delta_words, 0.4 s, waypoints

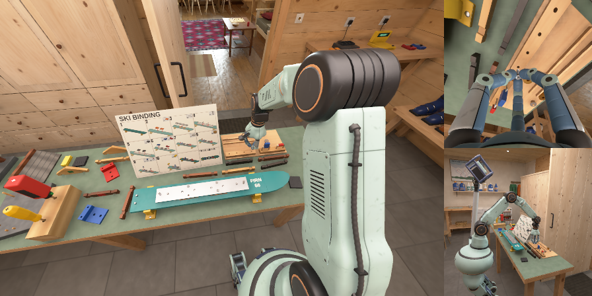R 152 599 492, 1 100 0, -14 0 99, 7, tips 0 -12 146, 10 5 146, -9 5 146. Base. Head -9 52. Camera 678, 0 78 62, 100 0 0

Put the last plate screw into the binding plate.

R left 105 up 32 near 100 cw 11 close 7t500504498i494496497m506497497 B500500500
